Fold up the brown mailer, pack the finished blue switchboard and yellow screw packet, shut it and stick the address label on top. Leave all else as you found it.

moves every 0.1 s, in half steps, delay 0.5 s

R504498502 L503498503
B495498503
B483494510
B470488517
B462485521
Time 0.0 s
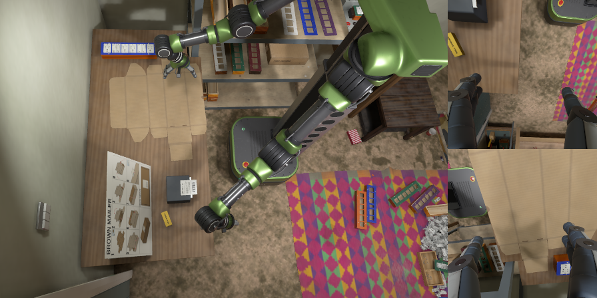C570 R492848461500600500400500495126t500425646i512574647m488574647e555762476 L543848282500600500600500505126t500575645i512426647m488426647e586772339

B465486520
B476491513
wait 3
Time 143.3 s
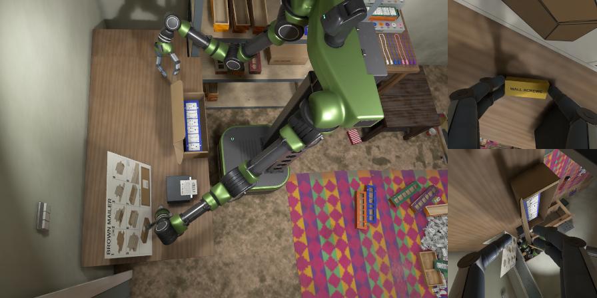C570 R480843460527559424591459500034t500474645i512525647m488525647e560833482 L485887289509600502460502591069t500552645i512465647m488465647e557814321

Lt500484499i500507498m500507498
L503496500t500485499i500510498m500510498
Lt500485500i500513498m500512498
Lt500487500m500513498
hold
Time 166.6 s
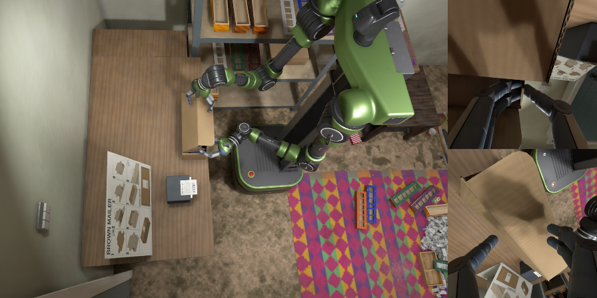C570 R518844419507598479594486469081t500450645i512548647m488548647e595835457 L521860371401495484516506401000t500507644i512493646m488493646e649842358

hold
R502502496
hold
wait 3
R502506496500500497500 L506500497t500491496i500507498m500509496
R500512494 L507500499t500499500i500501500m500501500
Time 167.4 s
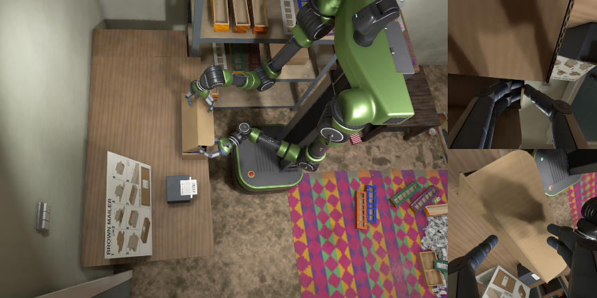C570 R518844419508598480594485469081t500450645i512548647m488548647e595835456 L521860371401495484516506401000t500507644i512493646m488493646e649842358

R497518494500500494500 L507500499t500501500i500499500m500499500
R497520494500500494500 Lt500502500i500497500m500497500
Lt500503499i500496499m500496499
R502508496 L511500500t500508500i500492500m500491500
L544502505t500516499i500486500m500486500
L579504508t500516500i500488501
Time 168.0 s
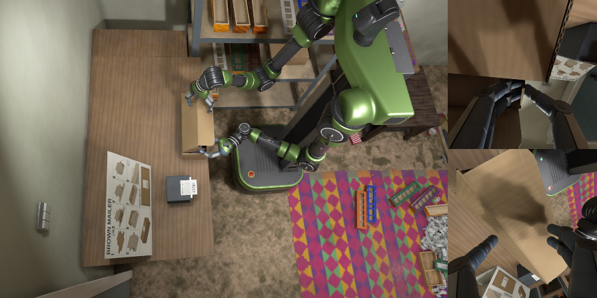C570 R518846418510597480594484469081t500450645i512548647m488548647e594835456 L522860370401495484516506401000t500509645i512492646m488492647e650842358

L595506496t500510500
L593504473t500501500
L574504438t500497500
L555502415m500499500
L533502427
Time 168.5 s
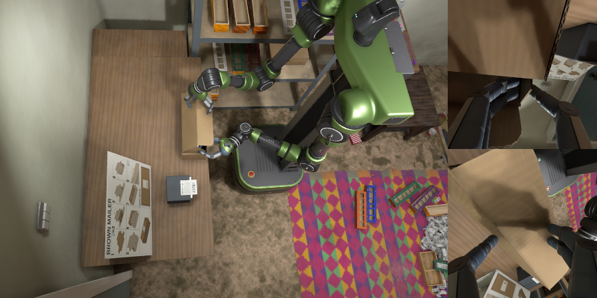C570 R517848418512597480593482469081t500450645i512549647m488548647e594835456 L525861371401495484516506401023t500522645i512481646m488481646e653842355

L520500457t500500501
hold
hold
hold
hold
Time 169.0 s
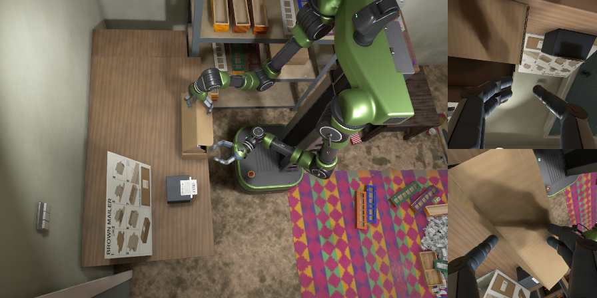C570 R517848418512597480593482469081t500450645i512549647m488548647e594835456 L541862362401495484516506401032t500525645i512476647m488476646e667837348

hold
hold
L502502496
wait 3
R504508499500500517500t500504500i500496500m500496500 L493504481524496496500
R507516499498502532500t500511500i500489500m500489500 L485506467548494493500
R508522500497502547500t500506500i500495500m500496500 L480508456567492492500
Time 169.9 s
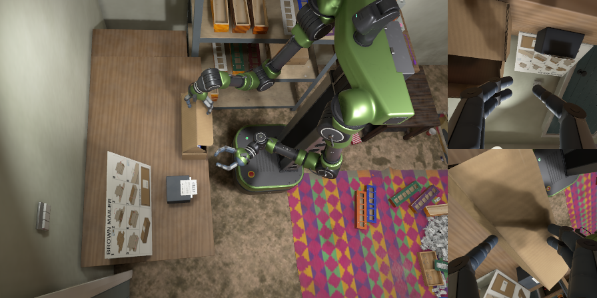C570 R517848418512597480593482469081t500450645i512549647m488548647e594835456 L542862359401495484516506401032t500526646i512476647m488476646e669837349

R507522502497502552500 L480508453575490492500
R506522500497500552500t500507500i500496500m500495500 L480508450577490494500
R503522500499500551500i500495500 L479506448577490494500
R500520500499500548500i500494500m500493500 L479506446577490494500
R499518501497500544500t500505500i500495500m500493500 L477506444578490495500
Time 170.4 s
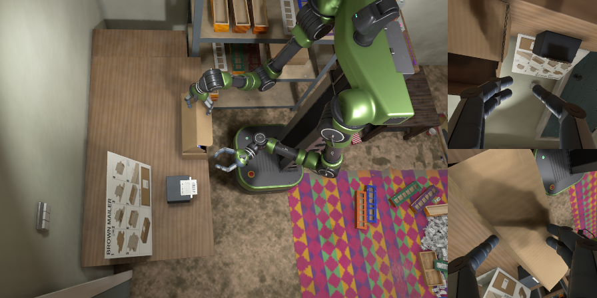C570 R517849418502598479595491469073t500454646i512544647m488544647e601838459 L540863355402500481518520404032t500526646i512476647m488476646e670837351

R500516500499498540500t500505499i500495499m500492499 L478508441578490495500
R501516501499500537500t500505499m500492499 L475508438577490494500
R507522502499500537500i500496500 L473508440578490492500
R514530500499500537500t500504500i500498500m500495500 L473508440578490492500
R520534501499500537500 L475508444578490492500
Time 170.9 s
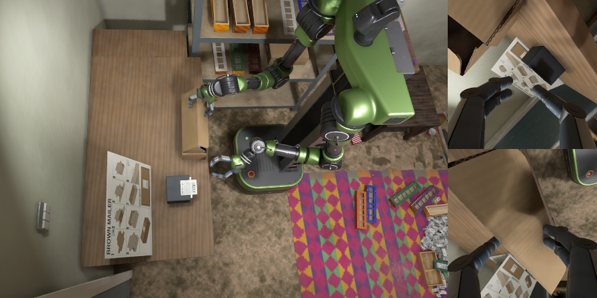C570 R517853418468592477592524468063t500460646i512539647m488541647e619842467 L536865345404516478527565429032t500526646i512476647m488476646e671837362

R521534499499500531500i500499500 L476506448574492494500
R518532499499500525500t500503500m500497500 L484502463554496496500
R514528498499500520500t500501500i500501500m500498500
R510520499500500514500t500501500m500499500
Rt500501500i500502500
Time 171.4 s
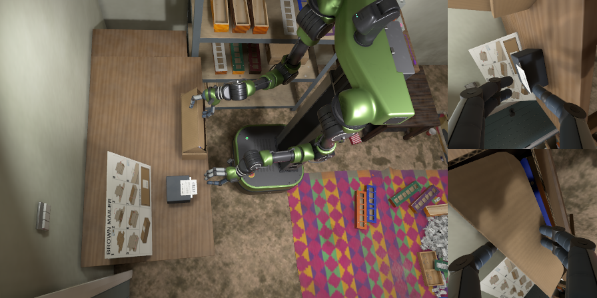C570 R517856418446581476583546467056t500463645i512535646m488537646e631843475 L531867333406531484535591476032t500526646i512476647m488476646e658841370

Rt500501500i500503501m500500501
R501510499i500504501
Rt500501500i500505501m500501500
hold
R504508502502502484500t500501500i500503501 L493504498t500494500i500505500m500505500
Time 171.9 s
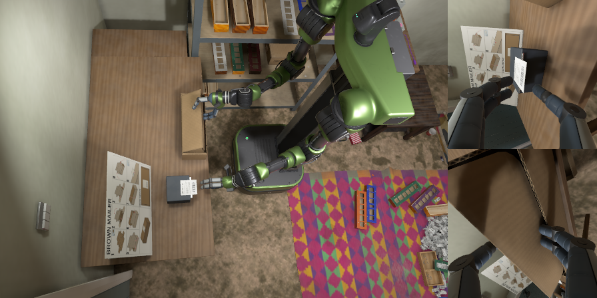C570 R520860418434571475574558467058t500461645i512534646m488537646e637842480 L528868327408537491537593503032t500526646i512476647m488476646e650842370

R511504503504502458500i500501500 L482510498
R520500503505500432500t500499500i500502500m500501500 L470514498t500494500i500505500m500505500
R524500499505498424500i500502500 L463516496t500494500i500505500m500505500
R523502495503496425500m500501500 L463518496t500494500i500505500m500505500
R520508495505496435500 L466516496t500494500i500505500m500505500
R516512496503498445500t500504500 L472512496t500494500i500506500m500505500
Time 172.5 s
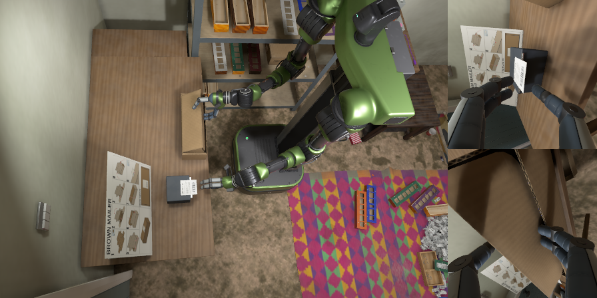C570 R520861419439575476578553467060t500458645i512534646m488538646e635843479 L527868327408537491537593503025t500521646i512480647m488479647e649842369

R511512497503498453500t500506500 L483508497t500494500i500505500m500505500
R509512497501500460500 Lt500494500i500506500m500505500
R506512497502500468500t500508500 Lt500494500i500506500m500505500
R504512499502500476500t500508500 Li500506500m500505500
R504512499502500484500t500508501 Li500501499m500505500
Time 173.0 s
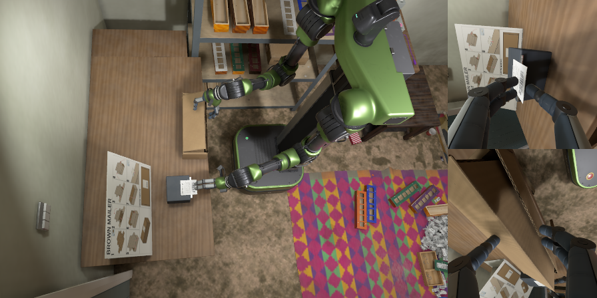C570 R524861419480595478594513469067t500453645i512535646m488539646e620843468 L519871327408537491537593503009t500513646i512487647m488486647e644843366

Lt500496498i500504498m500502499
Rt500505500 L507490499500500503500t500492496i500506497m500504498
Rt500503500 L516478499500500506500t500490494i500508496m500506496
L528468501
R504502499t500501500 L537462501t500491496i500508497m500507497
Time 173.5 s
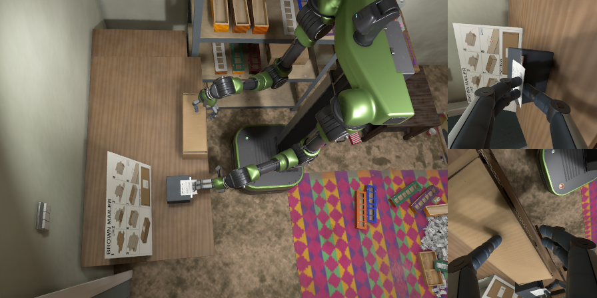C570 R525863419499598479595494469062t500459645i512535646m488539646e612841464 L518872327408537491537593503000t500508647i512491648m488491647e643843366

L537460501501500499500t500492497
Rt500499500 L537462501502500496500m500508497
L537464501502500493500
Rt500498500 L537466501500500492500
L528474501500500492500
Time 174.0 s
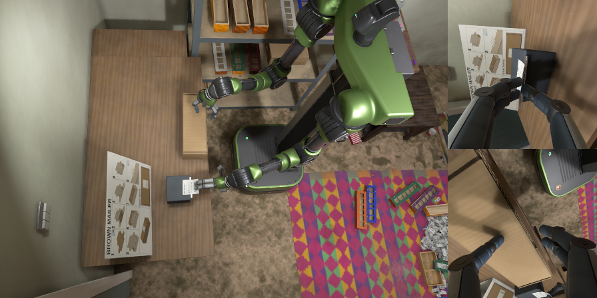C570 R526864419501598480595493469059t500461646i512535646m488539646e612841464 L521867327407535491535594503000t500505645i512492646m488491646e646843367

Rt500497500
Rt500497500 L507494499
Rt500496500
hold
Rt500496500
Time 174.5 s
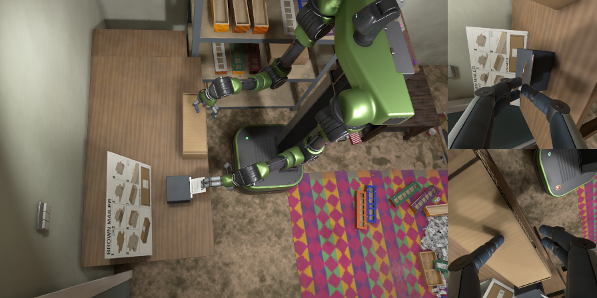C570 R526864419501598480595493469059t500461645i512535646m488539646e612841464 L528860328409540491539592504000t500505645i512492647m488492646e648842369

R500492500t500506500i500494501m500493500 L506492497
R501472504t500512500i500489501m500488500 L516470499
R500456508493508498500i500489500m500488500 L521456505
R500458508478530491500t500512500i500495500m500489500 L516462520
R498470507464550485500t500504500i500496500m500495500 L508480534
R496482501455564479500t500504500m500496500 L499492542
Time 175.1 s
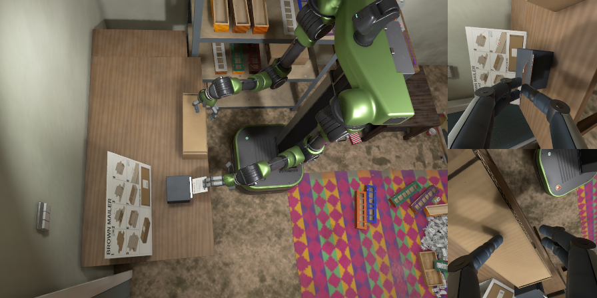C570 R526864419501598480595492469059t500460645i512534646m488538646e612841464 L529859328409541491540591504000t500505645i512492647m488492646e648842369

R493488496451570477500i500497500 L496498545500500503500
R492488491450570473500t500501500i500499500m500499500 L495498544
R490488487451570472500t500502500i500498500m500499500 L496498545
R489490486453570470500t500501500i500501500 L496496545
R486490483454572469500i500501500 L496496545
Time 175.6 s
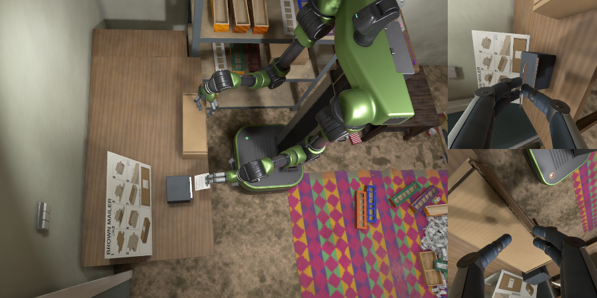C570 R525857420501593463585479451033t500474645i512524646m488524646e610841464 L531853332409541491541591504000t500505645i512492647m488492646e650842369

R485492481454572466500i500501500 L493496545501502501500
R482492481456570465500 L493498545
R479492481457570463500 L494498547
R476492481457570461500 L494498549500502500500
R476492481460570458500 L494496549
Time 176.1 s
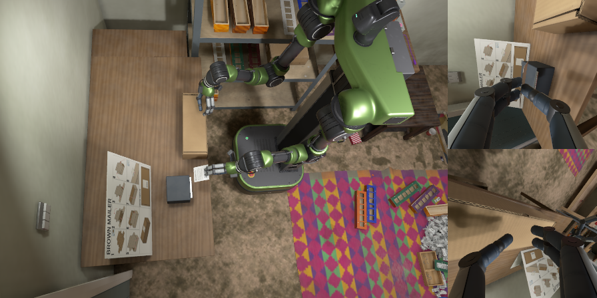C570 R522854417492575435546445430030t500476645i512523646m488523646e609841467 L530852342409540491540592504000t500505645i512492647m488492646e654842368

R476494484462570457500 L496496551
R476496487464570454500 L497498549499502499500
R475498488466570452500 L496498551
R473498489469568450500 L497498552
R475498491469566447500 L497500552500504497500
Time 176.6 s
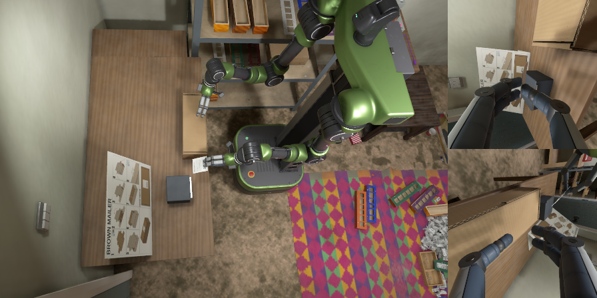C570 R517852413473557423494419442030t500476645i512523646m488523646e608841468 L528852352409540492539592503000t500505645i512492647m488492646e654842366

R476500492470566445500 L499500554
R479500495472566444500 L499500554499504496500
R482500495475566441500 L499500554
R483498497476564440500 L497500555499502496500
R485498495479562437500 L497500558499502496500
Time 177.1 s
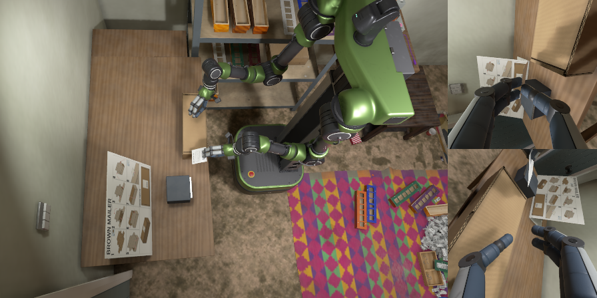C570 R511851411454552428445420478030t500476645i512523646m488522646e606840467 L527851363409540493540591502000t500505645i512492647m488492646e653842363

R489496497478560436500 L497500558500502494500
R490494498479558434500 L497500558t500493497m500509496
R493490498481558433500 L494500558500502497500
R494488500482556432500 L493500559500502497500
R496482501481556430500 L490498562500502497500
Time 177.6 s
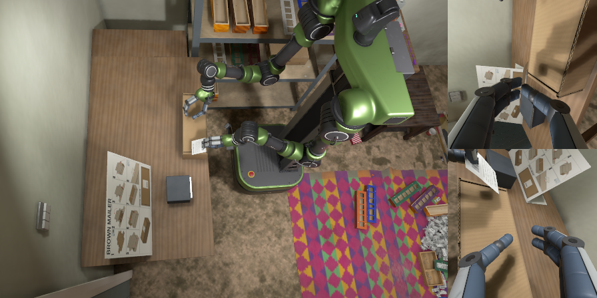C570 R507852410447561441417450523030t500476645i512523646m488522646e601839467 L526851375410543494543590501000t500505645i512492647m488492646e649842362

R497480503482554429500 L488498563
R496474504481552427500 L485496566501502499500
R494470505481550427500 L481494567
R494466508481550427500 L477492569503500500500
R491462511479548426500 L473490573504500502500
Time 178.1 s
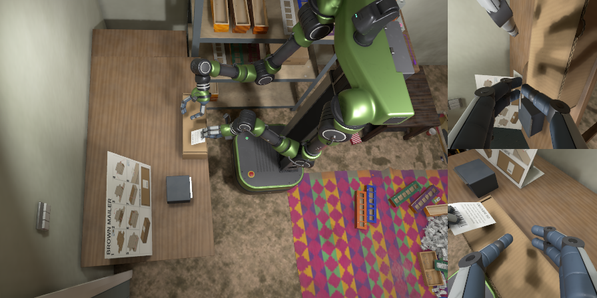C570 R505850411458577452421496562030t500476645i512523646m488522646e594836466 L524852387411545494545589500000t500505645i512492647m488492646e642843362

R493464513482542434500 L474490566504500502500
R494474508488528456500 L483492543504500502500
hold
L501498504
hold
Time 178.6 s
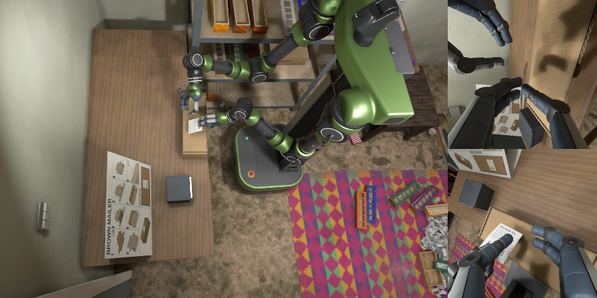C570 R504844412483586451458539582030t500476645i512523646m488522646e586833467 L520850401411546495546589501000t500505645i512492647m488492646e633843367

hold
R506516489 L500516497500500494500
R509532480500502500500 L499534499500500486500
R513544473 L502546496501500480500
R514548471 L507548496501500480500
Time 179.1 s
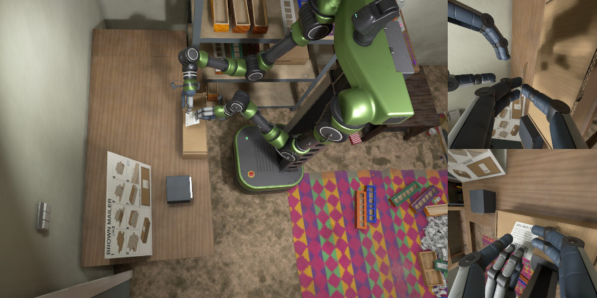C570 R503841413494585448476549584030t500476645i512523646m488522646e583831467 L517849407411545496545589502000t500505645i512492647m488492646e629842369

R512550469 L517548498502500484500
R512550469 L524544499500500489500
R512544472 L521532499
R512540472
R511538473
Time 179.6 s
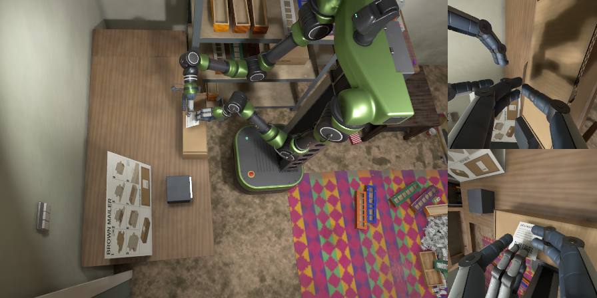C570 R504847410494585448477549584030t500476645i512523646m488522646e586833467 L517856407415553496553585503000t500505645i512492647m488492646e627842370

R509536475
R508534482
R506528489
R504526496
R503524497
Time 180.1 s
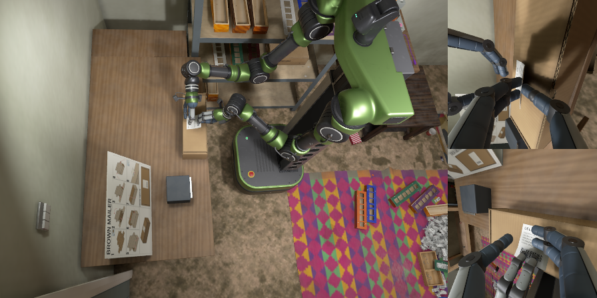C570 R506856405494585448477549584030t500476645i512523646m488522646e589834465 L520862407418557496557582503000t500505645i512492647m488492646e629842369

R501516499
Rm500503501
Rm500505502
R503508497m500507503
Rm500508503
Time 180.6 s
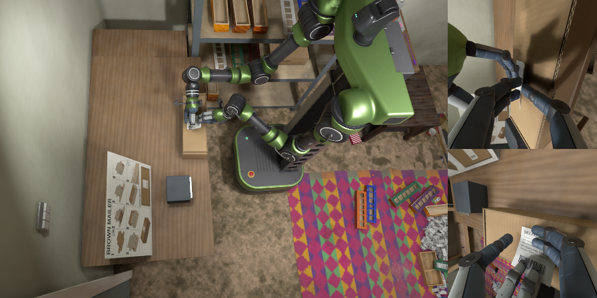C570 R507862402494585448477549584029t500476645i512523646m488521646e591835465 L520862407418557496557582503000t500505645i512492647m488492646e629842369

Rm500509503
Rm500510503
Rm500511504 L501496499501502499500t500497498i500504498m500504498
Rm500512504 L496492498500502494500t500499500i500501500m500501500
Rm500513504 L496490498502500493500t500501500i500498500m500498500
